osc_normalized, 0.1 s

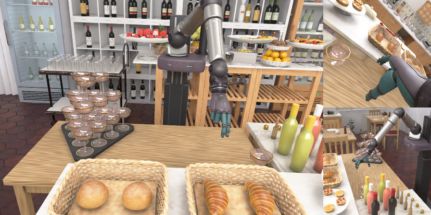R 641 260 199, -1 0 -100, 98 18 -1, 96, tips 15 -12 123, 24 106 124, 6 106 125, -10 40 66, -21 39 59. Base. Camera 1530 151 639, -91 -14 -39, -17 98 4

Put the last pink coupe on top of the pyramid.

[0.015, 0.138, -0.049, 0.005, -0.006, 0.062, -1.00, 0.000, 0.000, 0.000, 0.000, 0.000, 0.000, 0.000, 0.000, 0.000, 0.000, 0.000, 0.000, 0.000, 0.000, 0.000, 0.000, 0.000, 0.000]
